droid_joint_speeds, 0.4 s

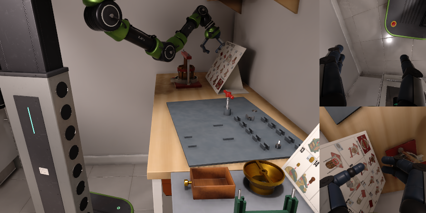R joints 29 55 71 -36 -100 -136, 632 -607 1113, 0 -4 -100, -3 100 -4, 34, tips 0 -26 129, 12 26 130, -12 25 130. L joints 0 -43 129 0 -108 0, 191 220 746, 30 0 -95, -95 0 -30, 126, tips 0 75 145, 12 -74 147, -12 -74 147. Torso joints 601. Base. Camera -835 -764 1339, 88 30 -36, 31 -95 -4

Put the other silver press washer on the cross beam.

[0.00, 0.00, -0.01, 0.00, 0.00, 0.00, 0.73, 0.000, 0.000, 0.000, 0.000, 0.000, 0.000, 0.000, 0.000, 0.000, 0.00, 0.00, 0.00, 0.00, 0.00, 0.00, 0.00, 0.000, 0.000, 0.000, 0.000, 0.000, 0.000, 0.000, 0.000, 0.000, 0.000, 0.005, 0.023, -0.440]
